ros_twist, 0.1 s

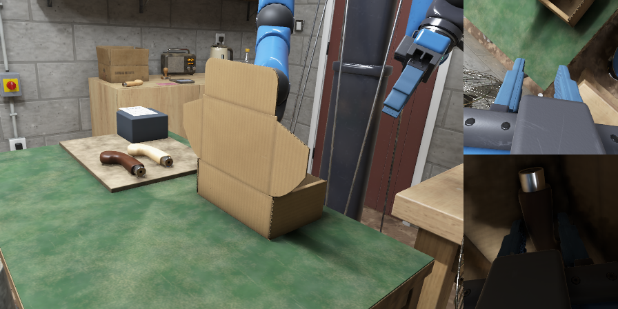R 522 36 849, 13 -5 -99, 93 -35 14, 43. L 414 255 1061, 46 -23 -86, -88 -25 -41, 40. Base. Camera 1095 429 1179, -75 -57 -33, -62 78 6

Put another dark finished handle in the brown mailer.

right_twist: {linear: {x: 0.005, y: 0.000, z: 0.203}, angular: {x: 0.00, y: 0.00, z: 0.00}}
right_gripper: {position: 0.043}
left_twist: {linear: {x: 0.000, y: 0.000, z: 0.000}, angular: {x: 0.00, y: 0.00, z: 0.00}}
left_gripper: {position: 0.040}
cmd_vel: {linear: {x: 0.000, y: 0.000}, angular: {z: 0.00}}
